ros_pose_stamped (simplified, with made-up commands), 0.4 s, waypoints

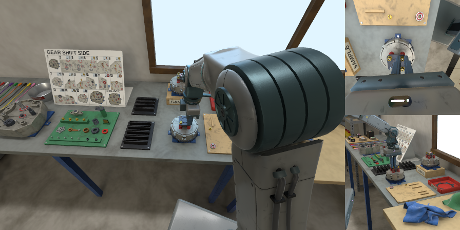R 438 265 116, 0 0 -100, -92 -39 0, 9. Base. Head 21 46. Camera -1 178 617, 65 24 -72, 35 -94 0
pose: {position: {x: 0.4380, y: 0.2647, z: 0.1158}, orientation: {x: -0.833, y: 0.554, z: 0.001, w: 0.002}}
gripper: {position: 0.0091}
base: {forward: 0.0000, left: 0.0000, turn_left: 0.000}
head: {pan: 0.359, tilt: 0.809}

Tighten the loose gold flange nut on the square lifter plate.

pose: {position: {x: 0.4384, y: 0.2642, z: 0.1168}, orientation: {x: -0.503, y: 0.865, z: 0.001, w: 0.002}}
gripper: {position: 0.0001}
base: {forward: 0.0000, left: 0.0000, turn_left: -0.001}
head: {pan: 0.356, tilt: 0.809}
